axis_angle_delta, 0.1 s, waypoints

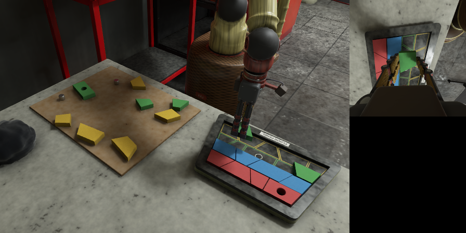R 469 340 108, 1 -1 -100, -97 -23 0, 50. Base. Camera 1138 609 709, -60 -49 -64, -65 76 2

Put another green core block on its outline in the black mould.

position: -0.7 8.1 -0.4; rotation: 0.33 -0.02 -0.94 1.9; gripper: 4.4
base: 0.0 0.0 0.0
